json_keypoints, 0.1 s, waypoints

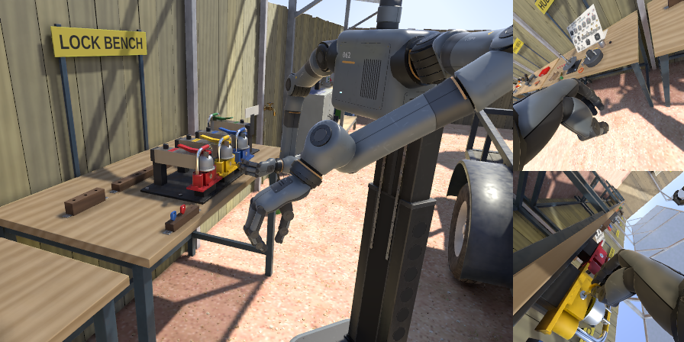R 279 -499 939, 74 -66 12, 67 74 -4, 0, tips 17 38 123, 24 55 124, 6 54 126, -13 47 121. L 557 298 1071, 0 0 -100, -99 17 0, 24, tips 17 -27 124, 25 -67 125, 6 -67 125, -14 -67 121. Base. Camera 867 882 1437, -41 -85 -33, -91 42 3
{"right": {"points": [190.7, -419.4, 924.3, 272.5, -506.5, 939.0, 285.9, -491.7, 938.3], "thumb": [17.0, 38.4, 122.8], "index": [24.2, 54.8, 124.4], "middle": [5.6, 54.2, 125.7], "ring": [-12.6, 47.4, 121.2]}, "left": {"points": [558.0, 298.2, 1191.0, 535.7, 302.1, 1071.1, 579.2, 294.5, 1070.9], "thumb": [17.0, -26.5, 123.8], "index": [25.4, -67.4, 124.9], "middle": [5.6, -66.8, 124.7], "ring": [-14.4, -67.2, 120.6]}, "base": [0.0, 0.0, 0.000]}

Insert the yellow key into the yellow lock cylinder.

{"right": {"points": [198.5, -427.6, 924.0, 279.9, -515.2, 938.7, 294.2, -499.4, 938.0], "thumb": [21.8, 67.5, 108.8], "index": [23.2, 37.4, 116.1], "middle": [5.6, 39.6, 117.8], "ring": [-12.4, 47.7, 121.2]}, "left": {"points": [557.5, 298.9, 1191.3, 535.4, 302.6, 1071.3, 579.2, 295.0, 1071.3], "thumb": [17.9, -25.9, 123.3], "index": [25.8, -68.0, 125.1], "middle": [5.6, -66.9, 124.7], "ring": [-14.7, -67.2, 120.5]}, "base": [0.2, 0.0, 0.000]}
